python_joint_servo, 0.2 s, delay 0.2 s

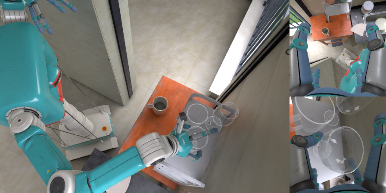R joints 94 83 -66 70 95 -69 98, 608 -500 1434, 71 4 -70, 6 -100 0, 72, tips 0 -45 123, 85 0 117, 0 41 123, -84 0 118. L joints 155 51 -84 89 -42 75 -18, 273 -25 1596, 37 -46 -81, -25 -89 39, 126, tips 0 73 123, 73 0 123, 0 -73 123, -73 0 123. Torso joints 623. Camera 421 -579 2153, 9 35 -93, 96 -27 -1
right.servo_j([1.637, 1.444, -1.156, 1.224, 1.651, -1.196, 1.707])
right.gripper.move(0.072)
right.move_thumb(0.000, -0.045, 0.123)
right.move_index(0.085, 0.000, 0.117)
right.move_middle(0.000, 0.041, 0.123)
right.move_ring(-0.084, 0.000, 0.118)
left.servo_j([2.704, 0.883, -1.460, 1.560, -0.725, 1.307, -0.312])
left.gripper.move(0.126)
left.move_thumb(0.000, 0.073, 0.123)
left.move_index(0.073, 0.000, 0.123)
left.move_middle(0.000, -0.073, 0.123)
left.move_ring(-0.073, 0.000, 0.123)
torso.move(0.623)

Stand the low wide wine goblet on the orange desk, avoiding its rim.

right.servo_j([1.642, 1.441, -1.154, 1.219, 1.650, -1.202, 1.704])
right.gripper.move(0.057)
right.move_thumb(0.000, -0.027, 0.120)
right.move_index(0.078, 0.000, 0.121)
right.move_middle(0.000, 0.017, 0.117)
right.move_ring(-0.081, 0.000, 0.119)
